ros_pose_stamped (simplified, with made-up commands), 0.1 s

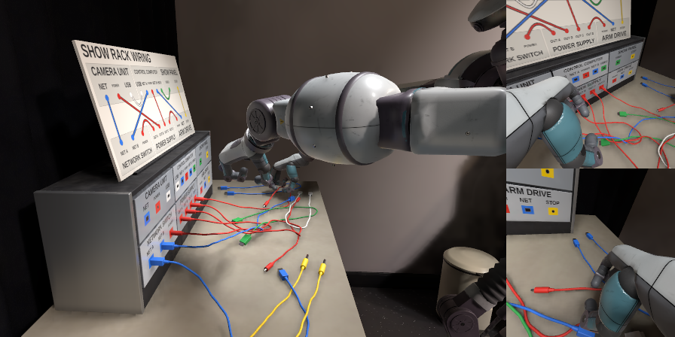R 707 -339 826, 20 26 -95, 79 -62 0, 12, tips 24 36 133, 26 81 135, 8 54 93. L 783 117 1007, -16 -44 -88, -94 35 -1, 21, tips 24 -30 133, 25 -87 135, 9 -55 93. Base. Camera 698 960 1275, 8 -96 -26, -100 -8 -1
right_pose: {position: {x: 0.7075, y: -0.3387, z: 0.8257}, orientation: {x: -0.887, y: -0.431, z: -0.147, w: 0.074}}
right_gripper: {position: 0.0116}
right_thumb: {thumb_x: 0.0242, thumb_y: 0.0356, thumb_z: 0.1334}
right_index: {index_x: 0.0259, index_y: 0.0813, index_z: 0.1352}
right_middle: {middle_x: 0.0081, middle_y: 0.0539, middle_z: 0.0927}
left_pose: {position: {x: 0.7829, y: 0.1169, z: 1.0074}, orientation: {x: 0.554, y: -0.796, z: 0.141, w: 0.198}}
left_gripper: {position: 0.0212}
left_thumb: {thumb_x: 0.0240, thumb_y: -0.0295, thumb_z: 0.1333}
left_index: {index_x: 0.0252, index_y: -0.0875, index_z: 0.1354}
left_middle: {middle_x: 0.0087, middle_y: -0.0547, middle_z: 0.0931}
base: {forward: 0.0000, left: 0.0000, turn_left: 0.000}

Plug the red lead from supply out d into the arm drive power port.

right_pose: {position: {x: 0.7110, y: -0.3381, z: 0.8707}, orientation: {x: -0.887, y: -0.431, z: -0.147, w: 0.074}}
right_gripper: {position: 0.0122}
right_thumb: {thumb_x: 0.0246, thumb_y: 0.0355, thumb_z: 0.1329}
right_index: {index_x: 0.0258, index_y: 0.0820, index_z: 0.1351}
right_middle: {middle_x: 0.0080, middle_y: 0.0540, middle_z: 0.0930}
left_pose: {position: {x: 0.7828, y: 0.1169, z: 1.0075}, orientation: {x: 0.554, y: -0.796, z: 0.141, w: 0.198}}
left_gripper: {position: 0.0214}
left_thumb: {thumb_x: 0.0240, thumb_y: -0.0293, thumb_z: 0.1333}
left_index: {index_x: 0.0252, index_y: -0.0870, index_z: 0.1354}
left_middle: {middle_x: 0.0088, middle_y: -0.0539, middle_z: 0.0929}
